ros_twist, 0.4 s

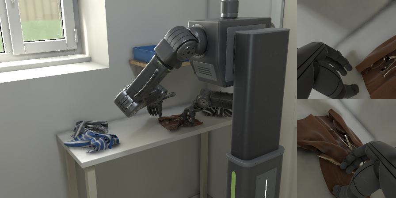R 400 -93 814, 10 -3 -99, 99 0 10, 30, tips 13 17 104, 20 59 105, 5 60 105, -8 34 55, -18 33 50. L 496 33 861, 6 -22 -97, -98 17 -10, 25, tips 12 -20 105, 18 -58 105, 4 -58 106, -11 -59 102, -23 -60 92. Base. Camera -828 902 1420, 82 -50 -29, -53 -85 -3

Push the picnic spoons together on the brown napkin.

right_twist: {linear: {x: -0.007, y: -0.002, z: 0.000}, angular: {x: -0.01, y: 0.03, z: 0.00}}
right_gripper: {position: 0.050}
right_thumb: {thumb_x: 0.002, thumb_y: -0.014, thumb_z: -0.001}
right_index: {index_x: 0.000, index_y: 0.012, index_z: 0.000}
right_middle: {middle_x: 0.000, middle_y: 0.010, middle_z: 0.000}
right_ring: {ring_x: 0.000, ring_y: 0.000, ring_z: 0.000}
right_little: {little_x: 0.000, little_y: 0.000, little_z: 0.000}
left_twist: {linear: {x: 0.000, y: 0.000, z: 0.000}, angular: {x: 0.00, y: 0.00, z: 0.00}}
left_gripper: {position: 0.025}
left_thumb: {thumb_x: 0.000, thumb_y: 0.000, thumb_z: 0.000}
left_index: {index_x: 0.000, index_y: 0.000, index_z: 0.000}
left_middle: {middle_x: 0.000, middle_y: 0.000, middle_z: 0.000}
left_ring: {ring_x: 0.000, ring_y: 0.000, ring_z: 0.000}
left_little: {little_x: 0.000, little_y: 0.000, little_z: 0.000}
cmd_vel: {linear: {x: 0.000, y: 0.000}, angular: {z: 0.000}}
